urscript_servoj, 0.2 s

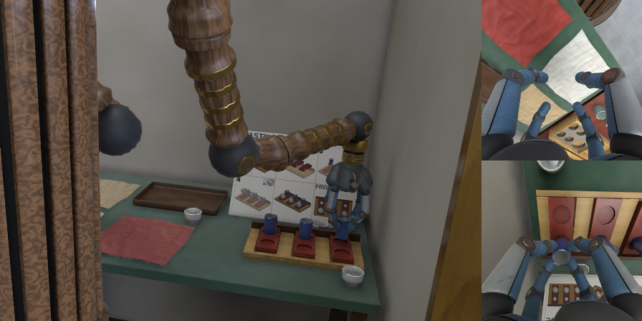R joints -5 27 40 79 -17 -100 -92, 662 -474 97, 0 1 -100, 55 84 1, 31, tips 0 -26 179, 26 0 179, 0 25 179, -27 0 179. L joints -73 42 110 129 -40 -107 -46, 448 301 199, 0 -1 -100, -98 -18 0, 79, tips 0 50 179, 49 0 179, 0 -49 179, -49 0 179. Torso joints 559. Base. Camera -587 -576 617, 91 31 -28, 34 -94 6
servoj([-0.0890, 0.4678, 0.7030, 1.3794, -0.2931, -1.7389, -1.5989]) # right
rq_move(215) # right
set_thumb([0.000, -0.026, 0.179]) # right
set_index([0.026, 0.000, 0.179]) # right
set_middle([0.000, 0.025, 0.179]) # right
set_ring([-0.027, 0.000, 0.179]) # right
servoj([-1.2731, 0.7244, 1.9212, 2.2474, -0.6995, -1.8694, -0.8104]) # left
rq_move(152) # left
set_thumb([0.000, 0.050, 0.179]) # left
set_index([0.049, 0.000, 0.179]) # left
set_middle([0.000, -0.049, 0.179]) # left
set_ring([-0.049, 0.000, 0.179]) # left
set_torso([0.559])
set_base([0.000, 0.000, 0.0000])

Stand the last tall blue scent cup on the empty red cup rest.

servoj([-0.0897, 0.4671, 0.7031, 1.3806, -0.2926, -1.7384, -1.5986]) # right
rq_move(234) # right
set_thumb([0.000, -0.016, 0.175]) # right
set_index([0.017, 0.001, 0.175]) # right
set_middle([0.000, 0.010, 0.172]) # right
set_ring([-0.017, 0.000, 0.174]) # right
servoj([-1.2724, 0.7242, 1.9206, 2.2464, -0.6996, -1.8693, -0.8102]) # left
rq_move(151) # left
